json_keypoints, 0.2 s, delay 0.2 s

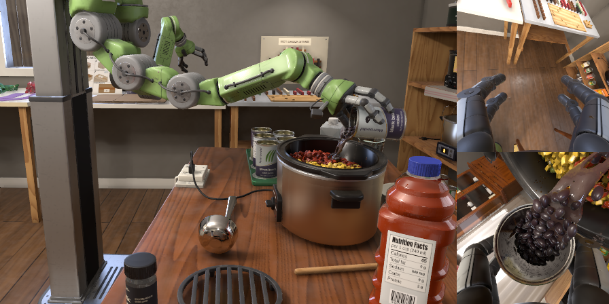R 834 -482 247, 76 -44 -49, -4 71 -70, 55, tips 19 -35 146, 18 37 146, -18 41 146, -18 -39 146. L 282 625 303, 37 60 -70, 92 -17 35, 91, tips 18 54 146, 18 -53 147, -18 -54 147, -18 54 146. Base. Camera 517 -1483 444, -3 96 -26, 100 4 1
{"right": {"points": [743.8, -429.6, 305.3, 836.1, -509.0, 273.3, 832.9, -455.5, 220.3], "thumb": [19.0, -34.7, 145.8], "index": [18.4, 36.6, 146.3], "middle": [-18.4, 41.1, 146.4], "ring": [-18.4, -39.2, 146.4]}, "left": {"points": [236.5, 552.4, 387.8, 332.5, 615.6, 322.6, 230.5, 634.2, 284.2], "thumb": [18.1, 53.7, 146.4], "index": [18.4, -52.9, 146.6], "middle": [-18.4, -53.8, 146.5], "ring": [-18.4, 53.5, 146.3]}, "base": [0.0, 0.0, 0.000]}

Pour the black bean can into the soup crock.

{"right": {"points": [716.1, -434.1, 288.2, 809.8, -514.7, 282.5, 825.8, -470.7, 244.1], "thumb": [18.8, -18.5, 142.1], "index": [18.4, 9.9, 139.5], "middle": [-18.4, 13.1, 140.5], "ring": [-18.4, -12.5, 140.4]}, "left": {"points": [236.2, 552.5, 387.6, 332.2, 615.8, 322.6, 230.2, 634.5, 284.1]}}
